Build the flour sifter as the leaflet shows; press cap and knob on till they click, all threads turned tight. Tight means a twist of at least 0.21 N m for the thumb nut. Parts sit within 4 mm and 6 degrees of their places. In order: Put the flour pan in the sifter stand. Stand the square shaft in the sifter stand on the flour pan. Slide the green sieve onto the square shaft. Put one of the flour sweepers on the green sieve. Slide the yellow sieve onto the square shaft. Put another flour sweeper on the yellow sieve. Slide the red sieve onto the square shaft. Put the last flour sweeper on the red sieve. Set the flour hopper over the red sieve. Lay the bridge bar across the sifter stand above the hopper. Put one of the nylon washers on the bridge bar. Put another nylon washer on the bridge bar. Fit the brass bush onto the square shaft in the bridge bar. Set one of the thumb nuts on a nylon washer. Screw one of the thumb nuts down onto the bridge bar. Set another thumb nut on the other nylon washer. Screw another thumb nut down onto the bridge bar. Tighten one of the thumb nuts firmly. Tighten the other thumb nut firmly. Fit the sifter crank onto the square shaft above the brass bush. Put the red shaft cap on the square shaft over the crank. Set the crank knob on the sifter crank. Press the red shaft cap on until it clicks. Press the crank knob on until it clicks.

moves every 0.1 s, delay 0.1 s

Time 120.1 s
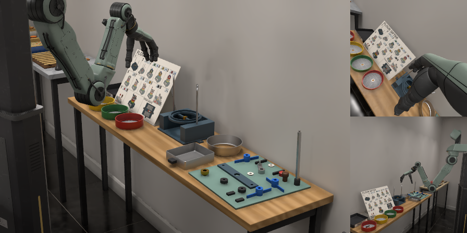C521 R461656841500600500560500580115t519487648i527625649m505626650r484626645e418669774

hold
Rt500498500i500503499m500501500
Rt500490496i500512494m500507496r500503498
Rt498481490i500522486m500517489r500511494
Rt499475484i500525480m500520485r500520487
Rt502479483i500519483m500519484r500521484
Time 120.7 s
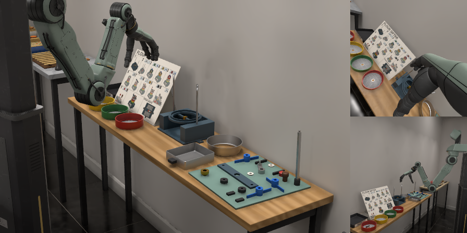C521 R461656841500600500560500580115t518469638i527644638m505641640r484637639e418669774

Rt503487488i500511488m500512489r500519484
Rt500495493m500509492
Rt499498497r500506494
hold
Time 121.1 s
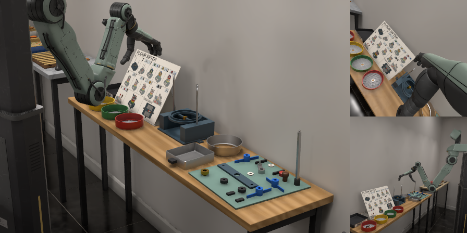C521 R461656841500600500560500580115t520456626i527655626m505655628r484656623e418669774

R500497500
R500490500e500491501
R500482500e500482500
R500477500e500478500
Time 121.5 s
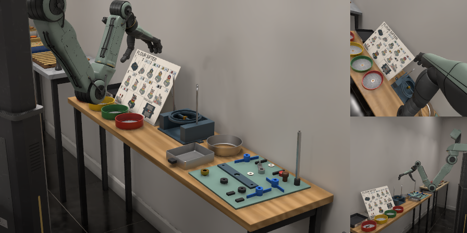C521 R461651841500600500560500580115t519456626i527655626m505655627r484656622e418664774

R500478500e500479500
R500482500e499481498
R500489500e498487497
hold
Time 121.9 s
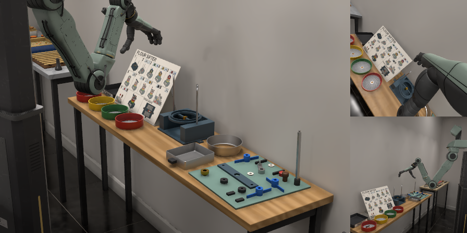C521 R461644841500600500560500580115t519456626i527655626m505655627r484656622e418656774

hold
R500500500
hold
hold
R506510490500498500500t500504503i500496504m500497504r500497503
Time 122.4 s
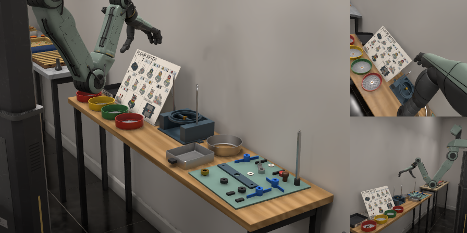C521 R461644841500600500560500580115t519456626i527655626m505655627r484656622e418656774

R512522479500495499500t500507507i500493507m500493507r500493507
R519533468499490498500t500510510i500490509m500490509r500490509
R523541461499484498500t500511509i500489510m500492507r500489510
R524545458499480497500t500505504i500495504m500495504r500495504
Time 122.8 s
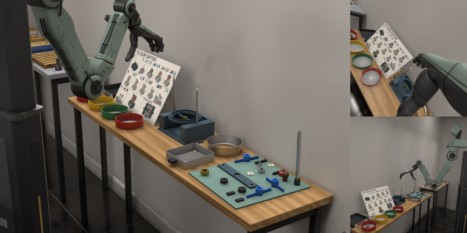C521 R467655831502600499550500586115t519464634i527647634m505647635r484648630e415662759

R524545458498477496500t500502501i500496503m500496503r500496503
R523543460498475496500i500498501
R522541462499475496500t500501500m500498502
R522540462500475496500t500501501
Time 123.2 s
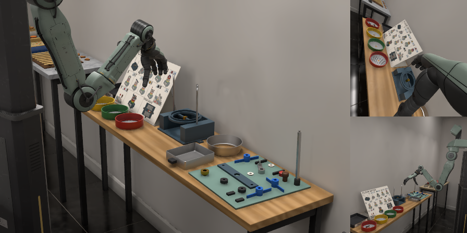C521 R478674813508600499516500599115t519468636i527642638m505642639r484643634e412666746

R521540462500475495500t500502501
R522540462500476495500
R522541462500476495500t500501500
R523542460500476496500t500502501i500497502m500498501
